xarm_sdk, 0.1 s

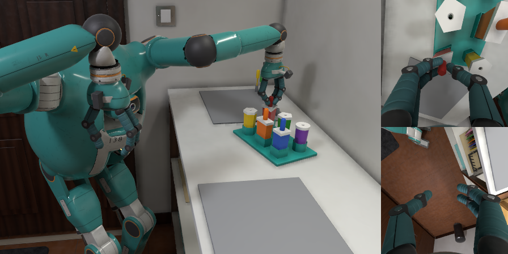R 401 -274 1068, 0 0 -100, 95 31 0, 48, tips 0 -33 145, 12 32 147, -12 33 146. L 471 398 974, 2 4 -100, -40 -92 -5, 6, tips 0 11 145, 12 -11 145, -12 -13 146. Base. Camera 922 -712 1434, -53 73 -44, 81 59 1
right.set_servo_cartesian([400.5, -273.5, 1067.9, 179.9, 0.3, 108.3])
right.set_gripper_position(326)
right.move_thumb(0.0, -33.2, 145.2)
right.move_index(11.5, 32.0, 146.6)
right.move_middle(-11.5, 32.6, 146.2)
left.set_servo_cartesian([471.1, 398.2, 974.1, -177.3, -0.1, -23.3])
left.set_gripper_position(43)
left.move_thumb(0.0, 11.4, 144.8)
left.move_index(11.5, -10.8, 145.4)
left.move_middle(-11.5, -13.3, 146.2)
base.move(0.0, 0.0, 0.0)

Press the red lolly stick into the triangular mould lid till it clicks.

right.set_servo_cartesian([400.8, -273.3, 1068.1, 179.9, 0.3, 108.3])
right.move_thumb(0.0, -33.3, 145.1)
right.move_index(11.5, 32.3, 146.1)
right.move_middle(-11.5, 32.3, 146.2)
left.set_servo_cartesian([471.1, 398.2, 973.2, -177.5, 0.0, -23.3])
left.set_gripper_position(82)
left.move_thumb(0.0, 14.4, 144.7)
left.move_index(11.5, -14.8, 145.4)
left.move_middle(-11.5, -17.3, 146.2)
base.move(-0.1, 0.0, 0.0)
